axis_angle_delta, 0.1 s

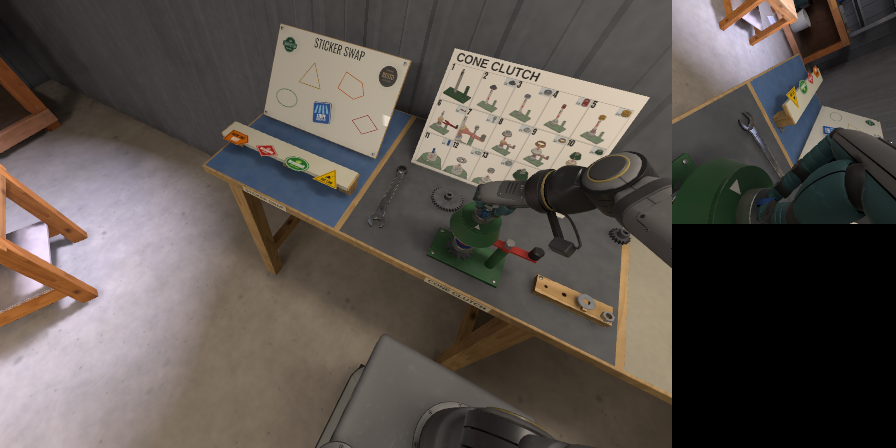R 433 116 1001, 32 -2 -95, 2 100 -2, 0, tips 13 29 105, 14 45 106, 6 37 57. Base. Camera 0 194 1460, 48 28 -83, 50 -87 0

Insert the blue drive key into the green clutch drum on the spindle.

position: 0.0 0.0 0.0; gripper: 0.1; thumb: 0.0 -0.2 0.0; index: 0.0 0.3 0.1; middle: 0.0 0.0 -0.1
base: 0.0 0.0 0.0
